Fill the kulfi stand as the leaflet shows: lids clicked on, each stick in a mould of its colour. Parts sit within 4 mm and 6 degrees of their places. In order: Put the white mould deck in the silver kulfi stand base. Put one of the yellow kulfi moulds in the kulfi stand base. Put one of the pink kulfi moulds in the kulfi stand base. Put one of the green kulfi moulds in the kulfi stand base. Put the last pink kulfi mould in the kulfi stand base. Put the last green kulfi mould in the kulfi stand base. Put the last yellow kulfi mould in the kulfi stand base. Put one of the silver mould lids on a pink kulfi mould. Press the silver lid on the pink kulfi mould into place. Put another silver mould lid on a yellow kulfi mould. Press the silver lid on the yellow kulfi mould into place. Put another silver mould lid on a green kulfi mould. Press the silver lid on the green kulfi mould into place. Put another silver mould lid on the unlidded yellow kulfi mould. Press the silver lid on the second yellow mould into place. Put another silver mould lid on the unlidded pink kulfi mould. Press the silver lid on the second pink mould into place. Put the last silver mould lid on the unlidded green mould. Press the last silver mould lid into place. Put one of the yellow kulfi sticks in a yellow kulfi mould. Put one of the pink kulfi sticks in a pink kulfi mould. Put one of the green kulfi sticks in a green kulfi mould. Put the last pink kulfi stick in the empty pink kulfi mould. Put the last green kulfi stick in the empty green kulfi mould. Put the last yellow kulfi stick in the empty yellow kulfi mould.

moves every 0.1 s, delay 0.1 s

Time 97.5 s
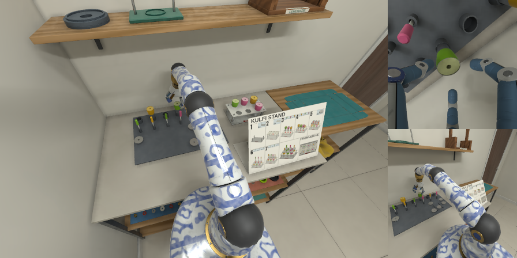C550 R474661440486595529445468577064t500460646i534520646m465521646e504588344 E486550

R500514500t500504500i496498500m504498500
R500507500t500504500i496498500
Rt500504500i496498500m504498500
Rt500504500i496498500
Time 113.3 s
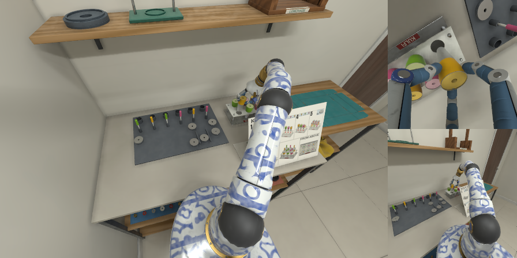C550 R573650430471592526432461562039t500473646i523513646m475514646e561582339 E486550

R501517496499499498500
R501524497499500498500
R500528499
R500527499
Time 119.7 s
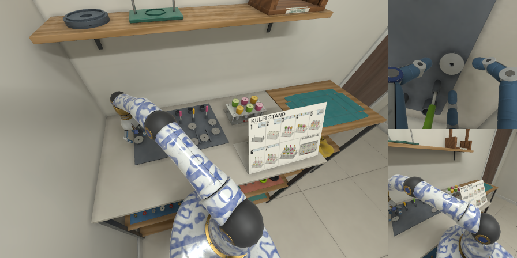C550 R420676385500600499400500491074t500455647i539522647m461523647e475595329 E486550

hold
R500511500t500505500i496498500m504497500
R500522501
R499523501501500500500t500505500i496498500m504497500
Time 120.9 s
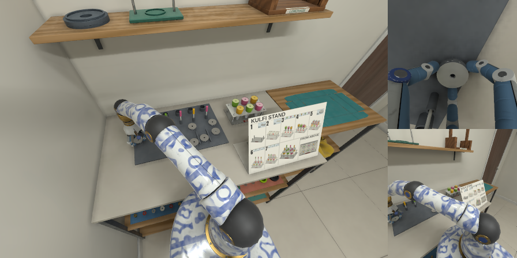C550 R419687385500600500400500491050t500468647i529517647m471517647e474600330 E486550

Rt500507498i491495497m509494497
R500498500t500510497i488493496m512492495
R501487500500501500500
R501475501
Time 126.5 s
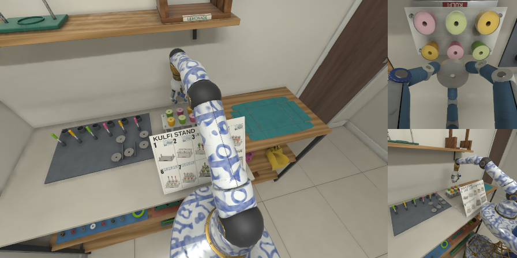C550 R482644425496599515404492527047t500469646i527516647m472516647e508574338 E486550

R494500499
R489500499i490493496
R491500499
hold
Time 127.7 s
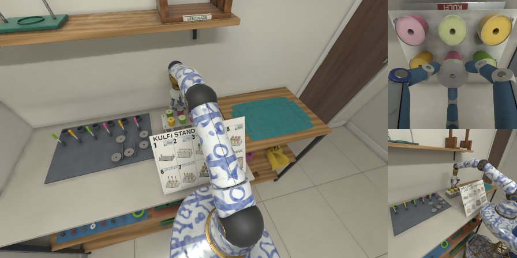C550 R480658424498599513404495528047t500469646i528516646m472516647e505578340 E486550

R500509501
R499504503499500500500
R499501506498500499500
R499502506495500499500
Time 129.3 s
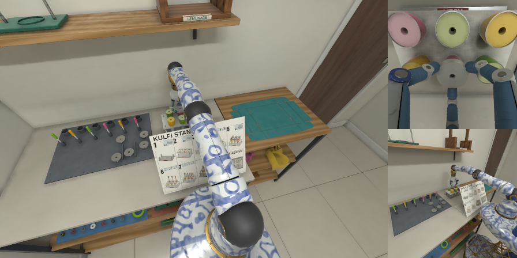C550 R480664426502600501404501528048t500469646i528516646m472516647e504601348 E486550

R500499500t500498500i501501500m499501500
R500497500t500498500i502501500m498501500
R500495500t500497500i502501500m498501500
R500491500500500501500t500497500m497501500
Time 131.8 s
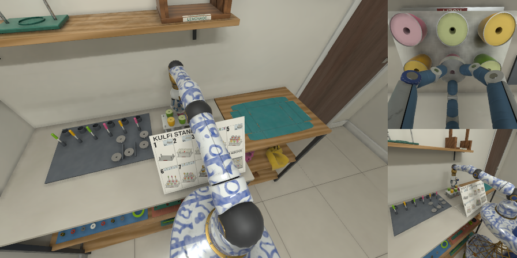C550 R479662426500600502404499528023t500482647i518512647m484510647e504600349 E486550

R498522502t500506500i496496500m504497500
Rt500506500m504498500
R498516503m504498500
R497509503t500507499m505498500
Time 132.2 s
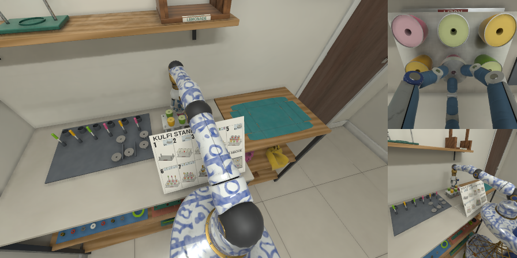C550 R480662427500600501404500528019t500484647i518514647m488506647e504600349 E486550

R497502503t500507499i500496499m505497500
R497495503t500507499m505497500
R498493502t500506500m504497500
Rt500502499i499499499m501499499
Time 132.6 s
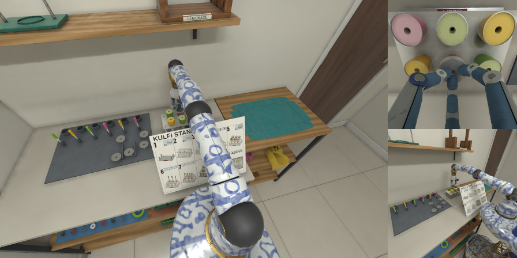C550 R480661426500600501404500528008t500491647i517510647m493504647e504601348 E486550

R500499500t500515491i480489490m519489486
Rt500504499i499500500m502498499
Ri499500502m501498500
R499498499t500493501i502501504m493501501
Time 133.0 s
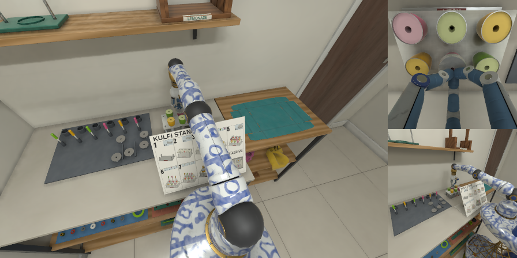C550 R479660426500600501404500528000t500494646i509505643m496505646e504601348 E486550

R495490495500499500500t500488499i504502501m489504499
R489483489500497500500t500484499i508505500m485507499
R478488478500494500500t500482500i513508500m483509500
R467498467500492500500t500482500i515509500m483510500
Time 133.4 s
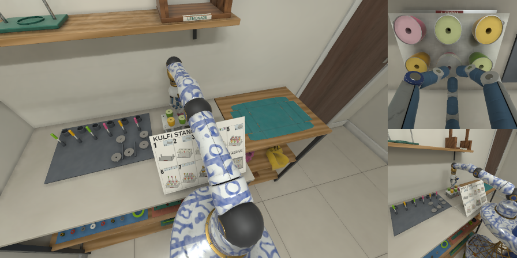C550 R477656424500600501403500526017t500483646i515509646m487508646e503595346 E486550

R461504461500491500500t500482500i516509500m483510500
R461505460500491500500t500483500i515509500m484509500
R461506461499491500500t500489500
R461507460499491500500
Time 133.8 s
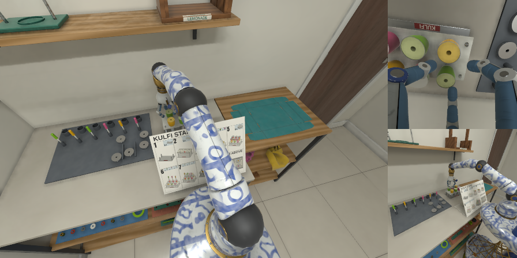C550 R461657409500600502401500514061t500461647i533519647m467519647e497578336 E486550

R461508461499492500500
R460509461500492500500
R460513462500491500500
R463518464500491500500
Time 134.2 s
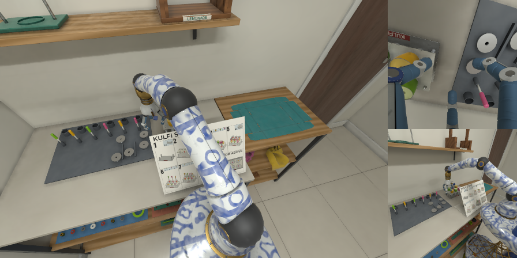C550 R444660391500600501400500501073t500455647i538522646m461522647e490573328 E486550

R469526469499494500500
R476531475
R485530486500499501500
R494524494
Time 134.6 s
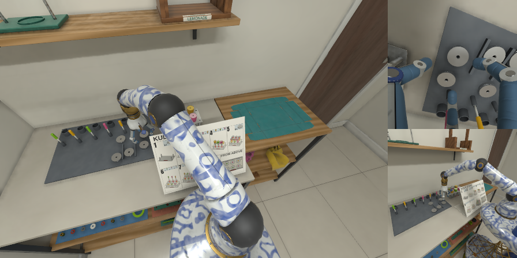C550 R430671378500600500400500492074t500455647i538523646m461522647e482576325 E486550

R499513498
hold
R500500500
hold
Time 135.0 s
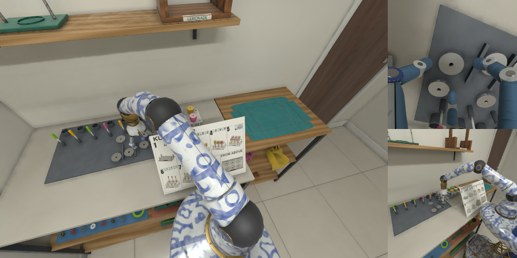C550 R428678376500600501400500491074t500455647i538523646m461522647e480578325 E486550

R501501501t500503500i498498500m502499500
R501509501t500505500i496497500m504497500
R501518500t500505500
R501520500t500505500i496498500m504498500
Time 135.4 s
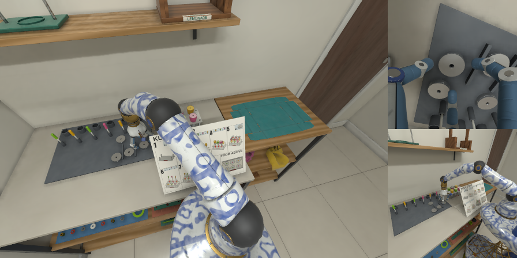C550 R429680377499600501400499491068t500458647i536521647m463521647e480579325 E486550

R501517500t500505500i496498500m505498500
R501511500t500505500i496498500m505498500
R500506500t500505500i496498500m504497500
Rt500505500i496498500m504497500
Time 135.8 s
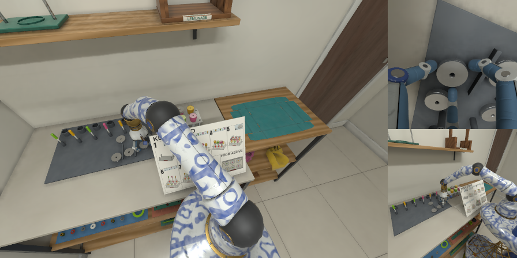C550 R429687377500600501400500491057t500464647i532518647m468519647e479583327 E486550

R500500500t500505500i496498500m504497500
Rt500505500i496498500m505498500
Rt500501500i500499500m501500500
Rt500504498i495497498m505497498
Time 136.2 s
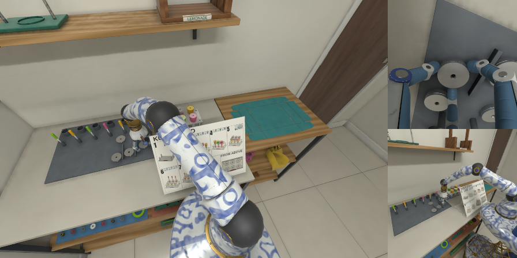C550 R429687377499600501400499491050t500469647i529517647m471517647e479583327 E486550

Rt500507498i491494497m509494497
R500498500t500509497i488493496m511493496
R501487500
R502474501500501500500
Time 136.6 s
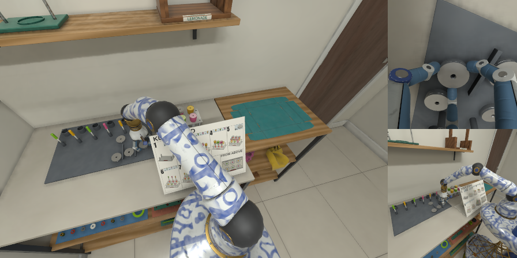C550 R429686377499600501400500491048t500469646i529517646m472515646e479583327 E486550

R509464507501502500500
R517460513502503500500m511495496
R526462520502503501500
R533468526502503501500e519482501
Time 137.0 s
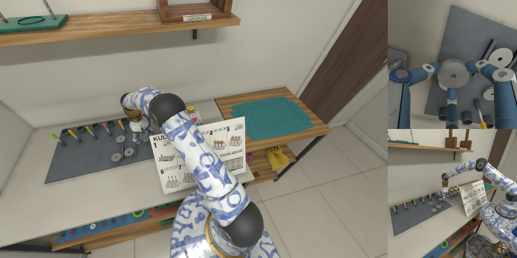C550 R434671381499600503400499494048t500470646i529517646m473515646e483575325 E486550

R537476530502503501500
R538480530502504501500
R539483531502504501500
R541484532502503501500
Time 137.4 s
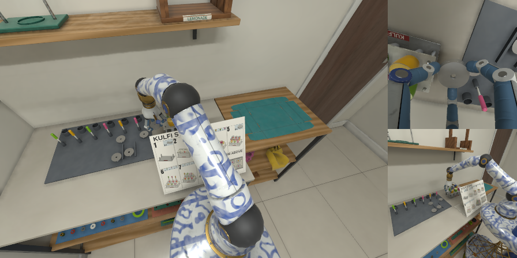C550 R450660393497600506400497500047t500469646i529517646m473516646e493568326 E486550

R540486532502503501500
R540485532503504501500
R540485531503504501500
R540485531502503501500
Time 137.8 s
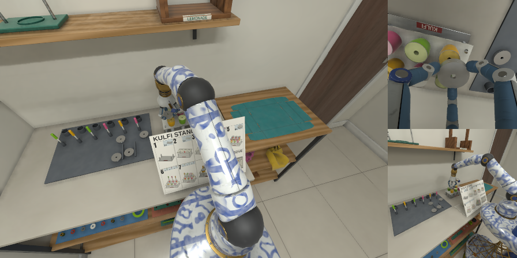C550 R468654407496599510400495505047t500469646i529517646m473516646e502567331 E486550

R540486532502503501500
R539486532502503501500
R538486530502503501500
R534488526502503501500
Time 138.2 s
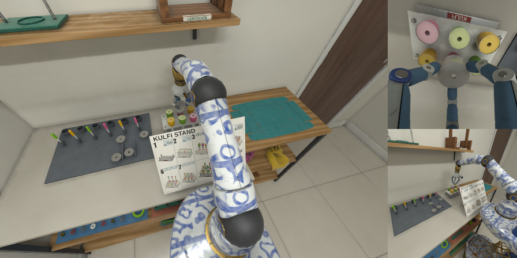C550 R485648421494599513401493509047t500469646i529517646m473516646e510570336 E486550

R526491521
R518493515
R510496508501500500500
hold
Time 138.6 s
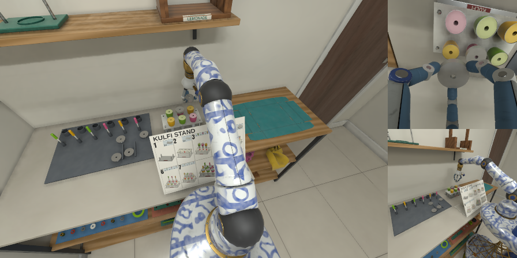C550 R495644429494599514401492511047t500469646i529517646m473516646e516575341 E486550

hold
hold
R501510499499500500500
R503520497498500499500
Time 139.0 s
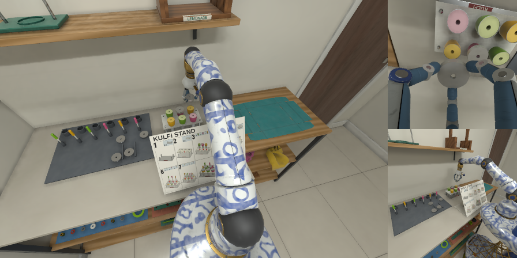C550 R496644429494599514401492511047t500469646i529517646m473516646e516575341 E486550

R502528498
R501530499
R500527500
R500520500
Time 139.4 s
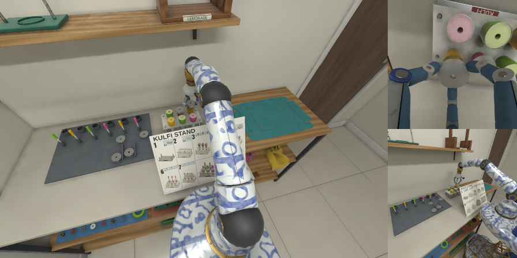C550 R497656429495599512401493511047t500469646i529517646m473516646e516578343 E486550

R500514499
R500509500
R499504504499500500500
R498501506498500500500
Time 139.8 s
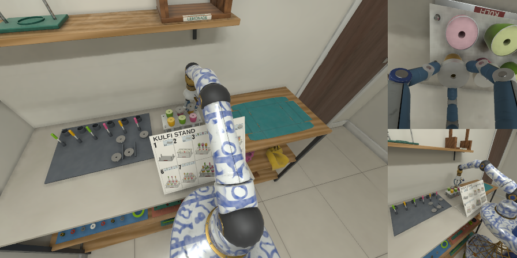C550 R496662429495599512401493511047t500469646i529517646m473516646e516580344 E486550

R497502505496500498500
R498502504493500497500
R499503503493500497500i488494496m510496497
R500503501495500497500
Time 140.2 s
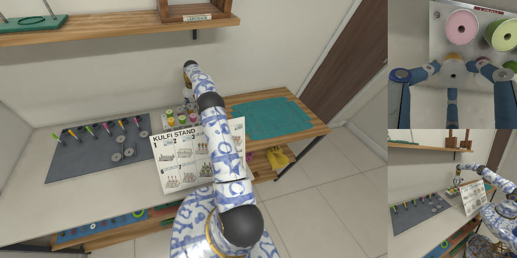C550 R496663431498600504401497512047t500469646i529516646m473516646e514591348 E486550

R500502498497500498500
R500502497
hold
R501500499
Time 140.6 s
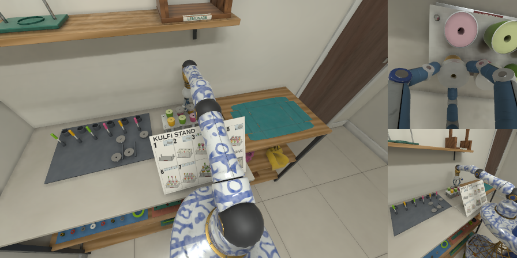C550 R496664430500600501401500512047t500470646i529517646m473516646e513600350 E486550

hold
hold
hold
R500500500t500507498i490495497m508496498
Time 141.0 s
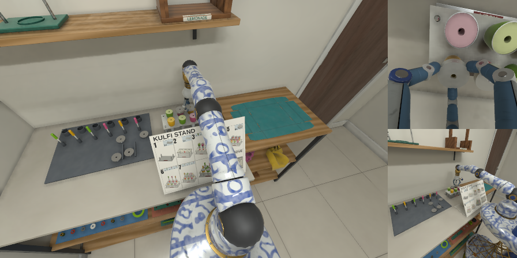C550 R496664430500600501401500512047t500470646i529517646m473516646e513599350 E486550

Rt500502499i496498499m503498499
Rt500499500i501500500m499500500
R500499500t500499500i501500500m499501500
R500498500t500498500i502501500m499501500
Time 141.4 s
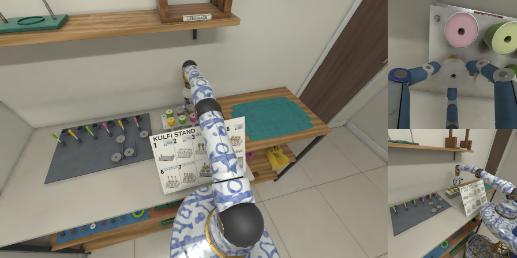C550 R496664430500600501401500512050t500468646i530517647m471516646e513599350 E486550

R500495500t500498500i502501500m499501500
R499490500t500497500i503502500m498502500
R498486499t500497500i501501500
R498490499501500500500t500497500m498501500
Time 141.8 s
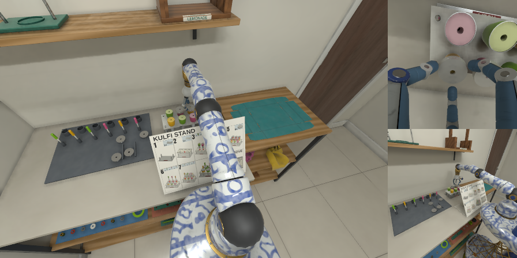C550 R496661430500600501401500512055t500466646i532519647m470518647e513600350 E486550

hold
hold
hold
R500499501499500500500t500503500i498498500m502499500
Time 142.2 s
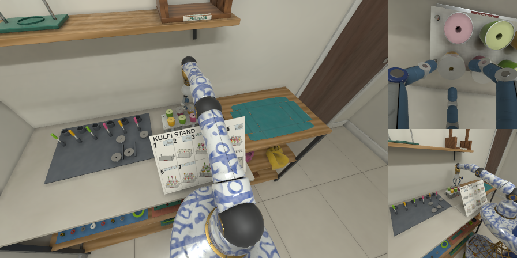C550 R495659430500600502401500512058t500463647i532519647m468518647e512597349 E486550

Rt500505500i496497500m504497500
Ri496497500
R501500499t500505500i496498500m504498500
R501501500t500505500i496498500m504498500
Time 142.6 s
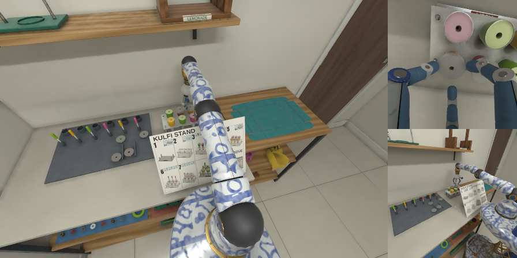C550 R495659430500600501401500512049t500468646i529516647m472516647e512601350 E486550

Rt500505500i496498500m504498500
R500502500t500505500i496498500m504498500
R500502499t500505500i496498500m504498500
R500502500t500505500i496498500m504498500
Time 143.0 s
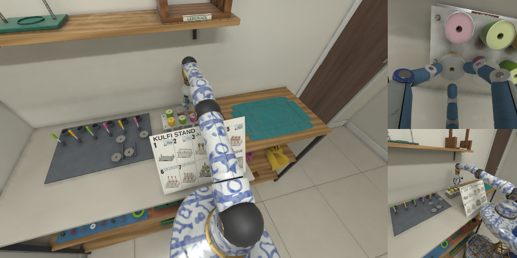C550 R495660430500600501401500512039t500474646i524514647m476514647e512601350 E486550

R500504500t500505500i496497500m504498500
R500506500t500505500i496497500m504497500
R500507500t500505500i496497500m504497500
R500510500t500505500i496498500m504497500
